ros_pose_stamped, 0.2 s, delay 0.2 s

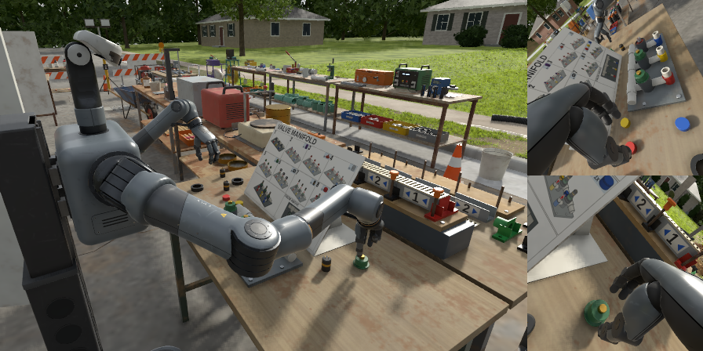R 683 -361 78, -1 0 -100, 90 43 -1, 50, tips 17 13 124, 27 80 124, 6 80 125, -13 40 66. L 460 300 203, 0 0 -100, -44 90 0, 45, tips 17 -16 124, 26 -77 125, 6 -78 125, -13 -40 67. Base. Camera -14 -903 665, 49 78 -39, 85 -53 0
right_pose: {position: {x: 0.6825, y: -0.3611, z: 0.0783}, orientation: {x: -0.536, y: -0.844, z: 0.001, w: 0.004}}
right_gripper: {position: 0.0501}
right_thumb: {thumb_x: 0.0169, thumb_y: 0.0131, thumb_z: 0.1238}
right_index: {index_x: 0.0265, index_y: 0.0797, index_z: 0.1245}
right_middle: {middle_x: 0.0056, middle_y: 0.0797, middle_z: 0.1247}
right_ring: {ring_x: -0.0131, ring_y: 0.0401, ring_z: 0.0662}
left_pose: {position: {x: 0.4602, y: 0.2997, z: 0.2032}, orientation: {x: 0.227, y: -0.974, z: 0.001, w: 0.000}}
left_gripper: {position: 0.0449}
left_thumb: {thumb_x: 0.0171, thumb_y: -0.0160, thumb_z: 0.1237}
left_index: {index_x: 0.0263, index_y: -0.0771, index_z: 0.1247}
left_middle: {middle_x: 0.0056, middle_y: -0.0776, middle_z: 0.1248}
left_ring: {ring_x: -0.0131, ring_y: -0.0401, ring_z: 0.0667}
base: {forward: 0.0000, left: 0.0000, turn_left: 0.000}

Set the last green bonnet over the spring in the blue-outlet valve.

right_pose: {position: {x: 0.6855, y: -0.3585, z: 0.0691}, orientation: {x: -0.536, y: -0.844, z: 0.001, w: 0.004}}
right_gripper: {position: 0.0499}
right_thumb: {thumb_x: 0.0170, thumb_y: 0.0131, thumb_z: 0.1230}
right_index: {index_x: 0.0264, index_y: 0.0798, index_z: 0.1245}
right_middle: {middle_x: 0.0056, middle_y: 0.0798, middle_z: 0.1239}
right_ring: {ring_x: -0.0132, ring_y: 0.0400, ring_z: 0.0662}
left_pose: {position: {x: 0.4603, y: 0.2989, z: 0.2033}, orientation: {x: 0.227, y: -0.974, z: 0.000, w: 0.000}}
left_gripper: {position: 0.0454}
left_thumb: {thumb_x: 0.0172, thumb_y: -0.0155, thumb_z: 0.1237}
left_index: {index_x: 0.0267, index_y: -0.0771, index_z: 0.1247}
left_middle: {middle_x: 0.0056, middle_y: -0.0777, middle_z: 0.1248}
left_ring: {ring_x: -0.0133, ring_y: -0.0400, ring_z: 0.0659}
